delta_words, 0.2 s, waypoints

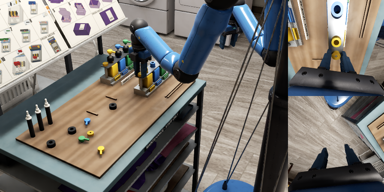R 387 776 1670, -6 99 15, -92 1 -40, 53. L -40 815 1473, 0 100 0, 75 0 -66, 30. Base. Camera 941, -2 54 84, 100 3 0

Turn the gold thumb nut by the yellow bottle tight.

L down 1 near 1 ccw 1 close 14 B500500500
